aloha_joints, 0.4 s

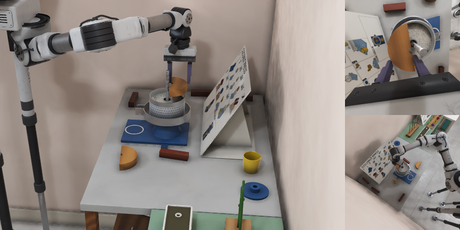R joints 38 111 -92 100 -73 89 148, 734 98 211, 1 -10 -99, -100 -6 -1, 55. Torso joints 649. Base. Camera 945 -1577 961, -12 88 -47, 99 15 2
[0.658, 1.935, -1.608, 1.749, -1.279, 1.554, 2.578, 0.50, 0.649, 0.000, 0.000, 0.000]

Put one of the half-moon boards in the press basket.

[0.676, 1.937, -1.606, 1.775, -1.279, 1.550, 2.587, 0.41, 0.649, 0.000, 0.000, 0.000]
